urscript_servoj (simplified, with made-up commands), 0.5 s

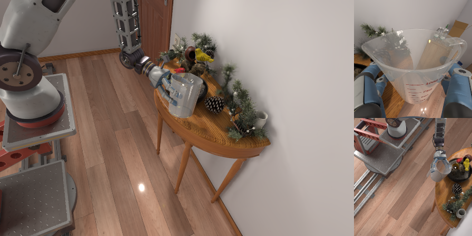R joints -10 40 136 65 -73 69, 787 -135 139, 56 -78 -27, -73 -62 29, 115, tips 18 -66 147, 18 64 147, -18 62 148, -18 -60 148. Torso joints 409. Camera 466 -637 644, 36 57 -74, 90 -42 11
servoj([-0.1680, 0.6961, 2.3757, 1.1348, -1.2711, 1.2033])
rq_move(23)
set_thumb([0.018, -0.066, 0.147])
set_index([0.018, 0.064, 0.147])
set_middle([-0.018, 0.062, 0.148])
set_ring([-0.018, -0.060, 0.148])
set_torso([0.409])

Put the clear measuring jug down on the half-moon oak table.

servoj([0.0922, 0.6583, 2.4651, 0.4974, -1.2265, 1.4635])
rq_move(54)
set_thumb([0.018, -0.048, 0.151])
set_index([0.017, 0.033, 0.149])
set_middle([-0.019, 0.037, 0.150])
set_ring([-0.018, -0.039, 0.150])
